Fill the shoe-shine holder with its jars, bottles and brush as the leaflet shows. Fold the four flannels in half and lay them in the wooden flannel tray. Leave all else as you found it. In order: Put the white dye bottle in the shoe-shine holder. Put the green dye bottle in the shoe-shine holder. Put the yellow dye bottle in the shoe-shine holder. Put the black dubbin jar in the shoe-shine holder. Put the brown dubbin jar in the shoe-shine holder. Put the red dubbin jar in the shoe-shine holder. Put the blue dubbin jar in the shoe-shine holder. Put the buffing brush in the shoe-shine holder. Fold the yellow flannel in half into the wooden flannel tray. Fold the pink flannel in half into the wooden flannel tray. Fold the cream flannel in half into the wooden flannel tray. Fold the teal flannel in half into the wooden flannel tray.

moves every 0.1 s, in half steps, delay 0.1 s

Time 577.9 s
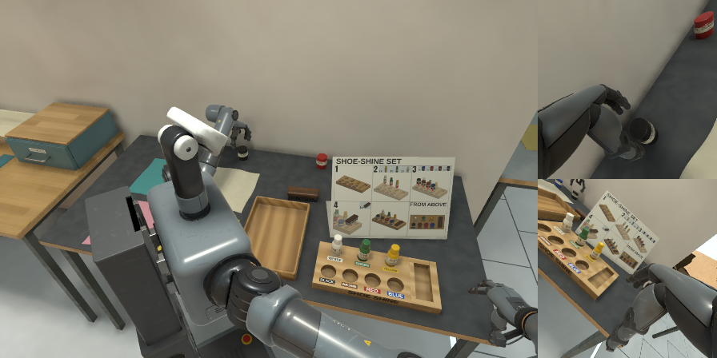C542 R624709352501598518508482598096t517487622i529606623m506607625r482607621e544650293 L458728575500600500436500423072t517497624i528410625m506409625r487460567e423715478

L503514497
L503530497t500497500i500502500m500502500
L503540497i500501500r500500499
L501540499t500492500i500503500m500504499r500500497
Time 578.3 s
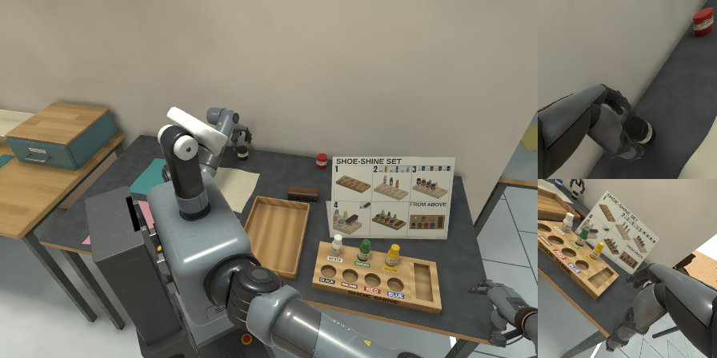C542 R624709352501598518508482598096t517487622i529606623m506607625r482607621e544650293 L459732574500600500436500423070t517496624i527410625m506410625r487460567e423716477

L500530500t500496500i500504500m500504500r500500499
L499518501t500497500i500502500m500502500
L500508500t500492500i500505500m500505500r500500499
Lt500499500i500501500m500501500r500500501
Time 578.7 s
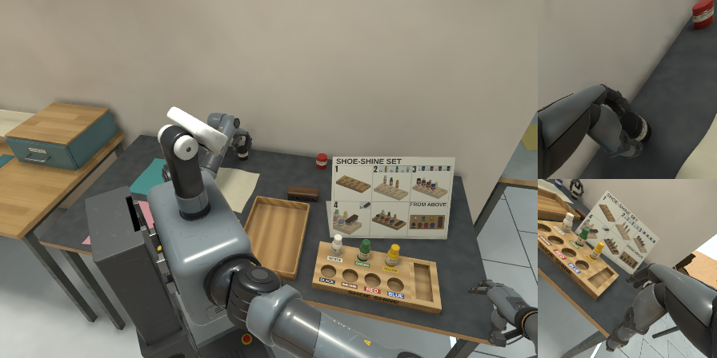C542 R624709352501598518508482598096t517487622i529606623m506607625r482607621e544650293 L459738574500600500436500423061t517491624i527413625m506414624r487460566e423717475

Lt500494500i500503500m500504500r500500499
Lt500499500i500502500r500500502
Lt500496500i500504500m500505500
Lt500497500i500505500m500505500
Lt500496500i500505500m500505500
